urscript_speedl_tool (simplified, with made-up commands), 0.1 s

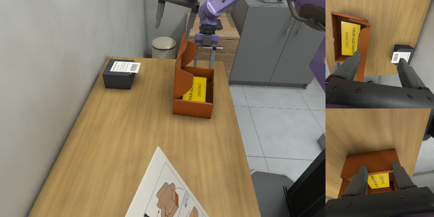R 173 488 787, -7 90 -44, 99 1 -14, 55. L 32 266 639, -21 98 3, -97 -21 15, 82. Base. Camera 566, 0 69 73, 100 0 0

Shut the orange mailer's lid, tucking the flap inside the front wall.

right: speedl(in_tool([0.000, 0.000, 0.000, 0.00, 0.00, 0.00]), a=5)
right: rq_move(106)
left: speedl(in_tool([0.001, -0.003, 0.061, 0.00, -0.02, 0.09]), a=5)
left: rq_move(32)
set_base([0.000, 0.000, 0.00])
